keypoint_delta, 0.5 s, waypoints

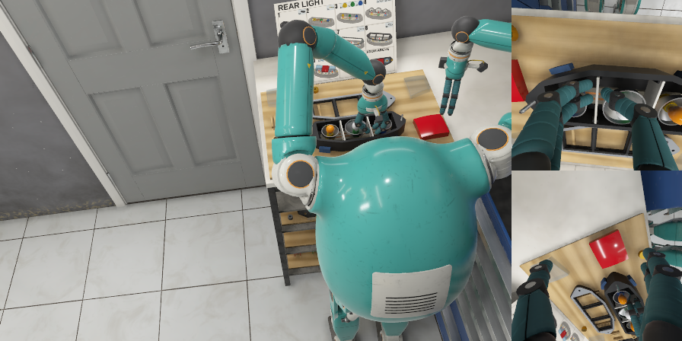R 463 1073 1067, -1 100 1, -27 0 -96, 126, tips 0 -75 145, 12 74 147, -12 74 147. L 231 1152 1016, 6 100 -2, -100 5 -8, 11, tips 0 15 145, 12 -14 147, -12 -12 145. Base. Camera 2099, -10 79 61, 99 12 0

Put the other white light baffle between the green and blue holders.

R500500500t500499500i500500500m500499501 L500491500493501500508500501t500502501i500501500m500490503 B500500500
